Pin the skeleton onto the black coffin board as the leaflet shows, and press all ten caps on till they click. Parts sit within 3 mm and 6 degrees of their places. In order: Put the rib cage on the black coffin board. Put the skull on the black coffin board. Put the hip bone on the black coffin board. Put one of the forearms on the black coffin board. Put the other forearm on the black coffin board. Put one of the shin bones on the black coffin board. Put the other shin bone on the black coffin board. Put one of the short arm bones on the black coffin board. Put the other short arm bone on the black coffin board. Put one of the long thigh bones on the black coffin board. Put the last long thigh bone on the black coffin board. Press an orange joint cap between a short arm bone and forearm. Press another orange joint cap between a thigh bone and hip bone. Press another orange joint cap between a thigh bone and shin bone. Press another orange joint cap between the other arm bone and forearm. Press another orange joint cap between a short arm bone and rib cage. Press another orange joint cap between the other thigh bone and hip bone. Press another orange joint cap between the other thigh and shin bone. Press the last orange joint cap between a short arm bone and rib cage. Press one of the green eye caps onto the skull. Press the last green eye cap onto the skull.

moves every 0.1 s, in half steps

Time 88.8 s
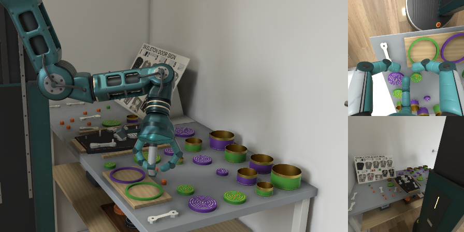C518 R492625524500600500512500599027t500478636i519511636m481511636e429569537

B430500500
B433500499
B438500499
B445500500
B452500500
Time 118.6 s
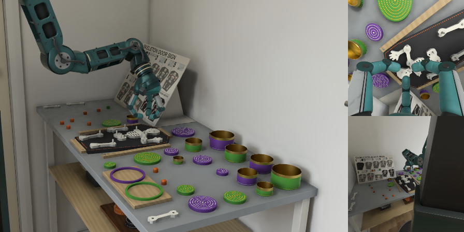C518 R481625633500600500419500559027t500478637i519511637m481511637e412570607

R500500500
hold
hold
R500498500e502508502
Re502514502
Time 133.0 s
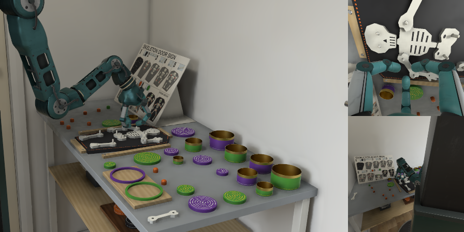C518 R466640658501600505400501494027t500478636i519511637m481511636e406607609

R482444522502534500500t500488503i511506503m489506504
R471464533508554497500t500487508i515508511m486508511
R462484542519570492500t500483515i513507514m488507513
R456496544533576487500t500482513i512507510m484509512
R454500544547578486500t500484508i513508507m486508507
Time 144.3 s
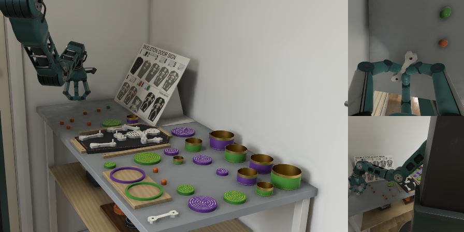C518 R400639727500600501523501403008t500480637i507504636m493504636e396591647

R549492403498506500500
R553498397498506500500
R553500395498506500500
R553502393498506500500
R553502393498506498500
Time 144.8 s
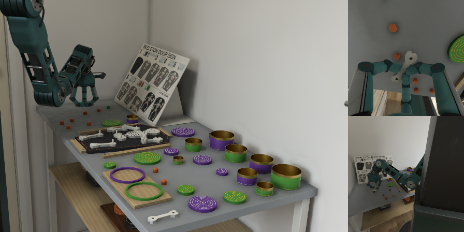C518 R414638700500600501518501402008t500480637i507504636m493504636e400603626

R553502393498504498500t500504498i498498499
R555500395498504500500
R555500395498506500500
R553502395498506500500
R553502395498506500500
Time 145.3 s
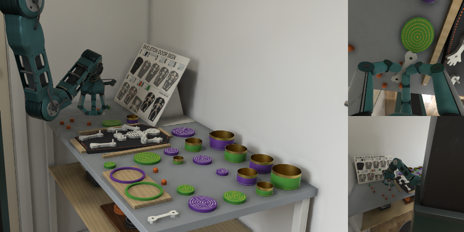C518 R428638673500600501513501401008t500480636i507504636m493504636e399609606

R553500395498506500500
R553500395498506500500
R553502395498504500500
R553502397498504498500
R546500409498504498500i498497498
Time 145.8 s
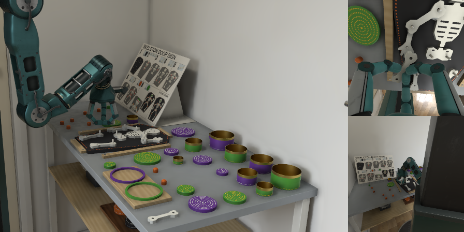C518 R441638646500600501508501400008t500480636i507504636m493504636e395610595

R538500426498504500500
R524502454
R514502477498502500500
R505504491
R502506498i498497498
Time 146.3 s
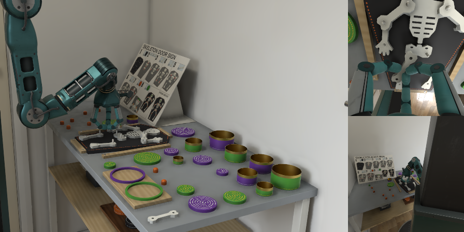C518 R446638638500600500507500400008t500480636i507504636m493504636e394610594

R500506500498500498500i498497498
Ri498497498
Ri498497498
Ri498497498
Ri498497498
Ri498497498
Ri498497498
R500502500494500499500i498497498
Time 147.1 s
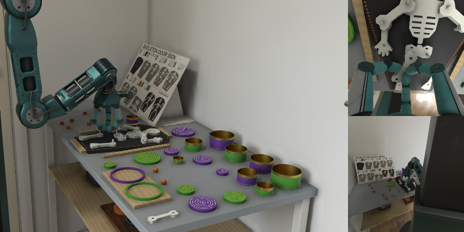C518 R446639638501600499506499400008t500480636i507504636m493504636e394611594

R500506502488498499500i498497498
R500508502488498499500i498497498
R500510500i498497498
R500512500i498497498
R500512500i498497498
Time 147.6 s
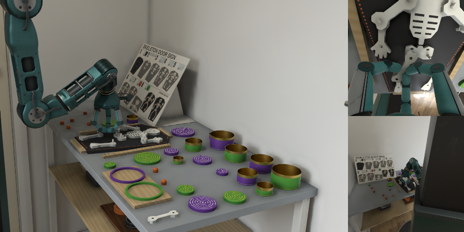C518 R446642638502600493507493401008t500480636i507504636m493504636e394610595

R500512500i498497498
R500512500i498497498
R500510500i498497498
Ri498497498
Ri498497498m503499498
Ri498497498m503499498
Ri498497498m503499498
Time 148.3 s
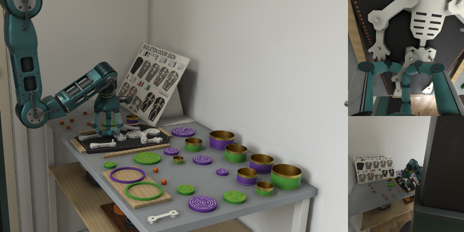C518 R446644638502600493507493401008t500480636i507504636m493504636e393611594

Rt500502499i499498499m502499499
Rt500501500i500499500m501500500
R500498500t500499500i501500500m499500500
Rt500498500i501501500m498501500
R500494500i502501500m498501500
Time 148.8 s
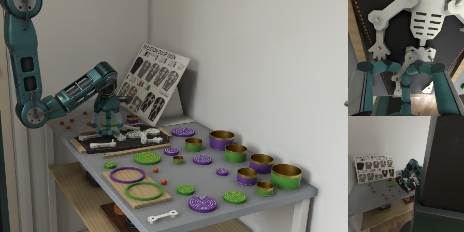C518 R446644638502600493507493401010t500478637i508505637m491505636e394611594

R500488498t500498500i503502500m497502500
R503480494502502500500t500494500i509505500m492505500
R508478481502506500500t500496500i510506500m491505500
R516480460502514500500t500499500
R526488433502522500500t500503500
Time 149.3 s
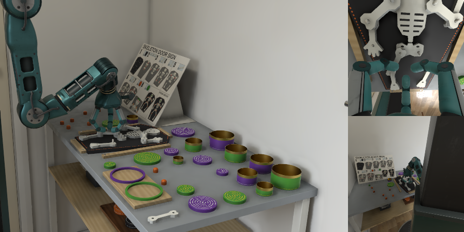C518 R448639632501600495500495400028t500474637i518510637m483510636e394610594

R534496413504530500500t500494502i501501499
R539500400504534500500t500501500i502501500m497502501
R541502394502536500500m497501500
R542502392502538500500
R544500392502538498500t500502499
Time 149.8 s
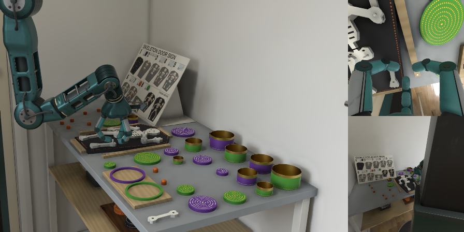C518 R459639605500600499469499405031t500476637i520512637m480512636e394611592

R544500390502538500500
R544500390502536500500
R544500392500536500500
R542500392498538500500
R542500392498538500500
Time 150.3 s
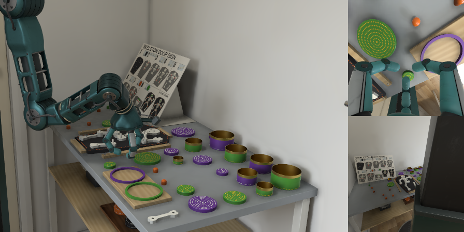C518 R470639577500600501439501421031t500476637i520512637m479512636e404609587

R544500392498538500500
R544500392498538500500
R544500392496538500500
R542500392498536498500
R543500394498536498500
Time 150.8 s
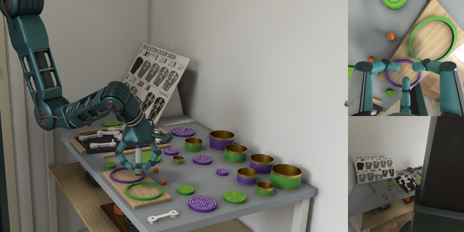C518 R482639549500600501416500445031t500476637i520512637m479512636e415605576

R543498394498538498500
R544498392498538500500
R544500392498538500500
R545500394498536500500
R543500396498536498500
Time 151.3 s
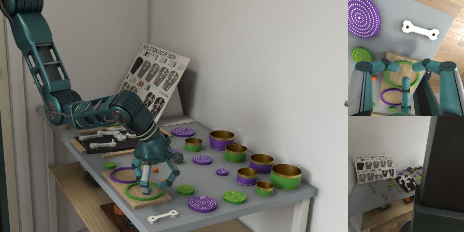C518 R493639521499600501403499476031t500476637i520512637m479512636e427596561

R541500398498536498500
R536506412498532498500
R530510431498524498500
R518514458498514498500
R510514481
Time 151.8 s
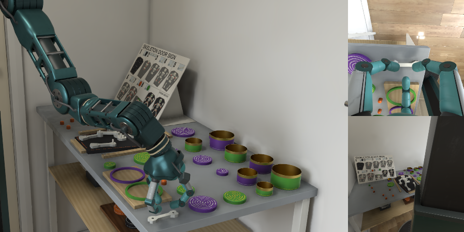C518 R500641503500600501400500497031t500476637i520512637m479512636e435584549

R504512496498502500500
R502508500
R500506500
hold
hold
hold
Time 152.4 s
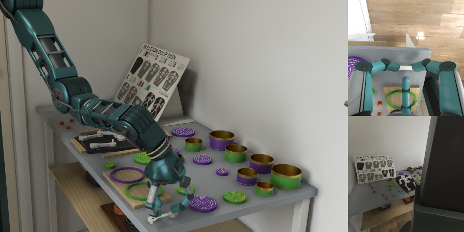C518 R500643503500600500400500498031t500476637i520512637m479512636e436583548

R504512500
R508526499500498500500
R506528499
R502522500
R500516500
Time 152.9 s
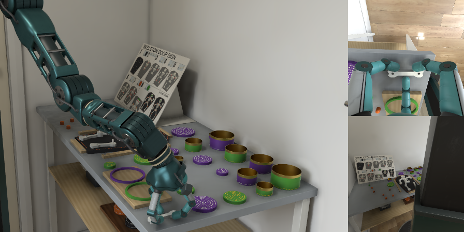C518 R501648502499600500400499497031t500476637i520512637m479512636e437581548

R500510500
R500504500
R500502500
Rt500503500i497499500m502499500
Rt500505500i496497500m504498500
hold
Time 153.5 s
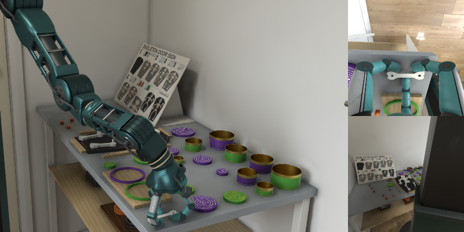C518 R501649502500600500400500497027t500479636i519511636m481511636e437581547

Rt500504500i496497500m504498500
Rt500503500i496498500m504498500
Rt500503500i496498500m504498500
Rt500503500i496498500m504498500
Rt500504500i499500500m499500500
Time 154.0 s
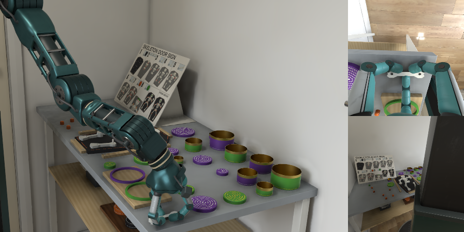C518 R501649502500600500400500497016t500484636i513508637m485509637e437581547

Rt500504500
Rt500504500
Rt500500499i498499499m502499499
Rt500500499i496498498m505497498
hold
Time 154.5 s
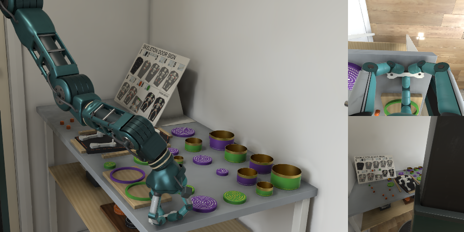C518 R501649502500600500400500497013t500486636i512507636m485509636e437581547

Rt500501499
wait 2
R500490500
R500476504
R495454516500496500500
R489442535500494500500
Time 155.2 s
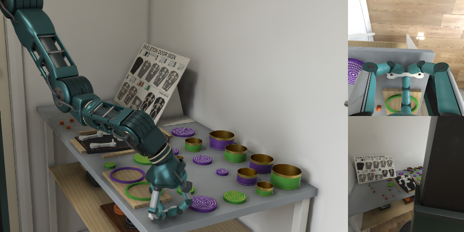C518 R501645504500600500400500496013t500486636i512507636m485509636e436583549

R477454560500492500500
R469476583500488500500
R465492600500486500500
R465498606500484502500
R464502608502484502500
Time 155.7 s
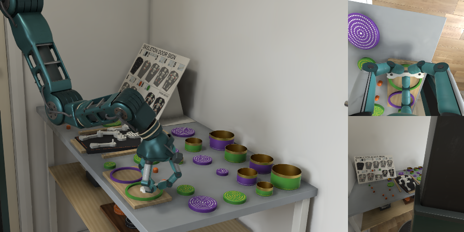C518 R493638525501600499401500486013t500486636i512507636m485509636e426597563

R464502608502484502500
R461502606502484502500
R462500608502484502500
R464500608502484500500
R464502608502484500500
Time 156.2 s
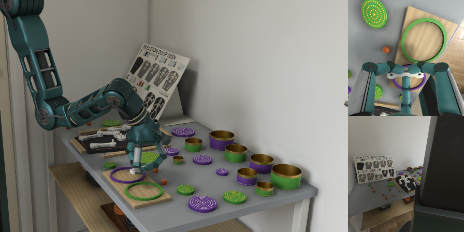C518 R483638552501600499404500472013t500486636i512507636m485509636e414606579

R463502606500484502500
R461502606500484502500
R463500606502484500500
R463500606502484500500
R463500606502484500500
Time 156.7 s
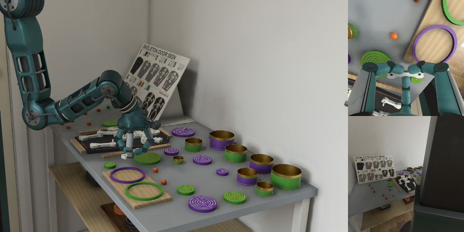C518 R474638580501600499409500458013t500486636i512507636m485509636e401610590

R461500606502484502500
R461500606502484502500
R463502604502484500500
R463502604502484500500
R465500602502484500500
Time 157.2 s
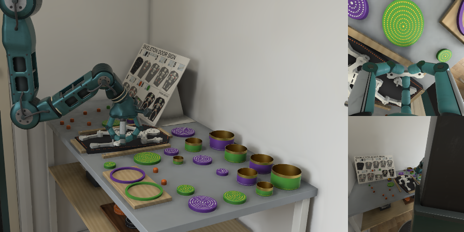C518 R463638608500600499416500445013t500486636i512507636m485509636e390611592

R470500589502486500500
R474500573502490500500
R484500546502494502500
R492500523
R497502508500498500500
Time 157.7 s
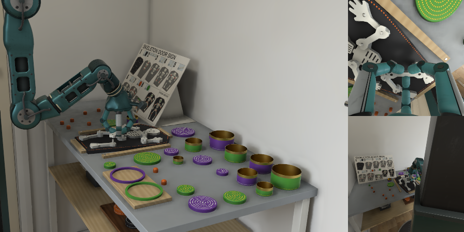C518 R458638624500600500421500439013t500486636i512507636m485509636e389611592

R498506502
R500506500
hold
R502500500502500500500
hold
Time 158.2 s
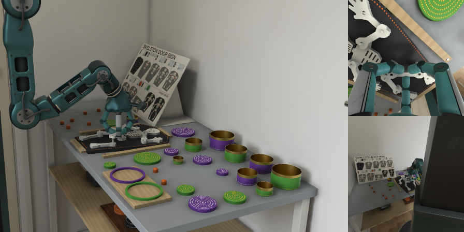C518 R458639624501600500421500438013t500486636i512507636m485509636e388611592

hold
hold
R500502500
R500504500500496500500
R500506500
R500510500
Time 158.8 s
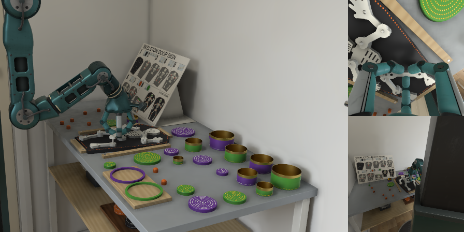C518 R458640624501600500423500437013t500486636i512507636m485509636e388611591

R500512500
R500512500
R500510500
R500512500
R500512500
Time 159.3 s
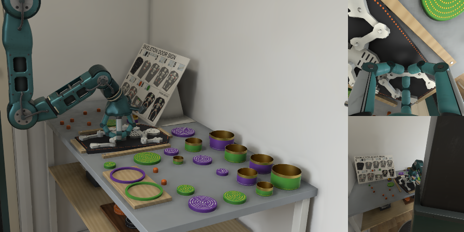C518 R458643624500600500423500437013t500487636i512507636m485509636e387610591

R500510500
R500506500
hold
hold
hold
Rt500500499i498499498m503498498
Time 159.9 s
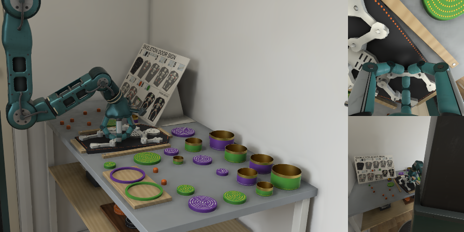C518 R458644624501600500423500437013t500487636i512507636m485509636e386610591

R500498500t500496500i502501499m500500499
Rt500493501i506503501m497502500
R500494500t500492501i507504501m496502500
R500486498i507504501
R502474498i503502500
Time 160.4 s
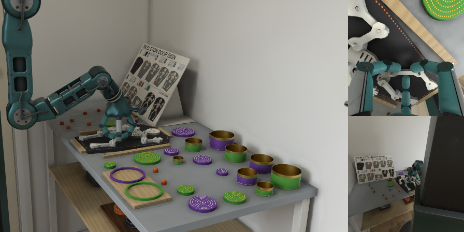C518 R457643624501600500423500437025t500479636i518510636m482511636e387610591

R505452493
R511436487
R514446479
R516466476
R511486483
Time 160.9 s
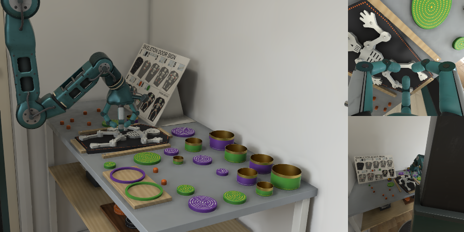C518 R460631620501600500423501437027t500478636i519511636m481511636e394611593

R507496491
R502500496
hold
R500500500
hold
Rt500500501i500500501m500500501
Rt500493507i506503507m494504507
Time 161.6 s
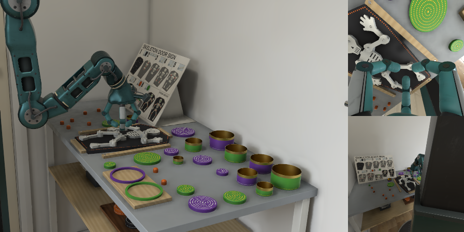C518 R461630619500600500423500437028t500478637i519511637m481511637e395610594

Rt500476515i522513516m478513516
Rt500452517i538522517m462522517
Rt500451510i546527509m454526509
Rt500463502i532519502m468518502
Rt500481497i520511497m480511497
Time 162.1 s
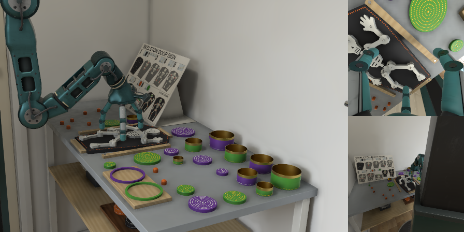C518 R461630619501600500423500437140t500421654i568539654m433539654e395610594

hold
hold
hold
R500504500t500510500i496498500m504498500
R502508498t500515500i491495500m509495500
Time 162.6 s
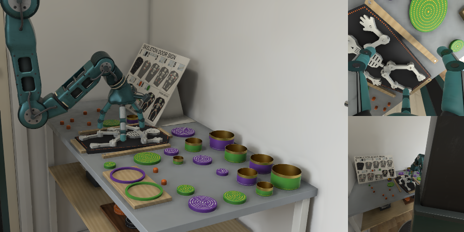C518 R461631619500600500423500437144t500421653i570541653m429541653e395610594

R505508491t500512500i490494500m511494500
R509506485500498500500t500507500i490494500m510494500
R516504476t500504500i490494500m510494500
R523500466500498500500t500504500i490494500m510494500
R526498459500498500500t500505500i490494500m510494500
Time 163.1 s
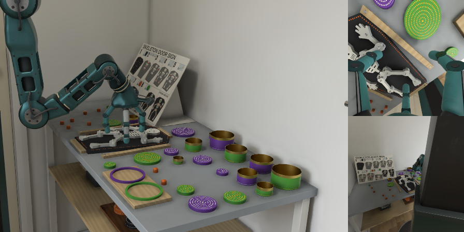C518 R465632613501600500423501436111t500434653i554531653m446531653e396610593

R528500455t500506500i490494500m510494500
R528502455498498500500t500507500i490494500m510494500
R530500455498496500500t500508500i490494500m510494500
R528500457t500508500i490494500m510494500
R530498455500498500500t500508500i490494500m510494500
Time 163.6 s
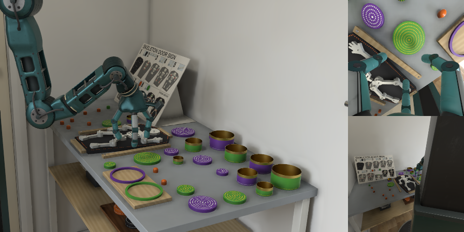C518 R473632601500600500425500434081t500445653i540523653m460523653e403610592

R530500455500498500500t500508500i490494500m510494500
R528500455500498500500t500509500i489494500m511494500
R528500455500498500500t500512500i489494500m511494500
R528500455t500512500i489494500m511494500
R530500455500498500500t500512500i489494500m511494500
